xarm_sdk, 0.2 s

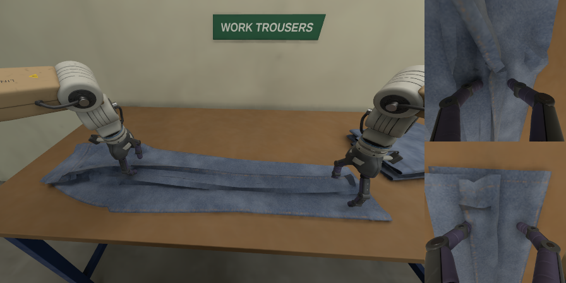R 481 -362 825, 0 0 -100, -100 0 0, 74, tips 0 -46 146, 0 45 147. L 540 283 841, 31 0 -95, 95 0 31, 41, tips 0 29 147, 0 -29 147. Base. Head 3 35. Camera 128 5 1238, 81 5 -58, 6 -100 0
right.set_servo_cartesian([481.3, -362.2, 824.9, 179.9, 0.2, -90.0])
right.set_gripper_position(501)
right.move_thumb(0.0, -45.8, 146.3)
right.move_index(0.0, 45.1, 146.6)
left.set_servo_cartesian([540.5, 283.2, 840.7, 162.0, 0.0, 89.8])
left.set_gripper_position(277)
left.move_thumb(0.0, 29.0, 146.5)
left.move_index(0.0, -28.7, 146.9)
base.move(0.0, 0.0, 0.0)
head.move(3.3, 35.5)

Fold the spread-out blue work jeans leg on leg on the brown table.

right.set_servo_cartesian([481.5, -362.4, 825.5, 179.8, 0.2, -90.3])
right.set_gripper_position(452)
right.move_thumb(0.0, -41.3, 145.8)
right.move_index(0.0, 38.1, 146.1)
left.set_servo_cartesian([540.8, 284.0, 840.3, 162.0, 0.0, 89.8])
left.set_gripper_position(222)
left.move_thumb(0.0, 23.5, 145.0)
left.move_index(0.0, -21.7, 144.9)
base.move(0.1, 0.0, 0.0)
